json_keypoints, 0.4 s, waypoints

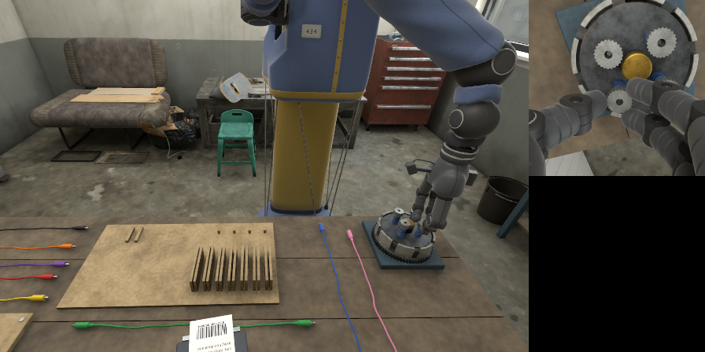R 736 196 119, 0 1 -100, -95 30 0, 14, tips 0 -20 177, 15 18 179, -15 15 179. Base. Camera 1229 -190 579, -82 -1 -57, -2 100 1
{"arm": {"points": [735.1, 195.7, 238.5, 752.0, 191.1, 118.5, 719.2, 201.4, 118.5], "thumb": [0.0, -20.4, 177.1], "index": [15.2, 17.8, 179.0], "middle": [-15.2, 15.2, 178.9]}, "base": [0.0, 0.0, 0.000]}

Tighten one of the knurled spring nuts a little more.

{"arm": {"points": [735.3, 192.6, 237.7, 741.2, 184.8, 117.7, 730.2, 201.5, 117.8], "thumb": [0.0, 2.2, 166.4], "index": [15.2, -1.4, 171.3], "middle": [-15.2, -0.8, 170.6]}, "base": [0.0, -0.1, 0.000]}
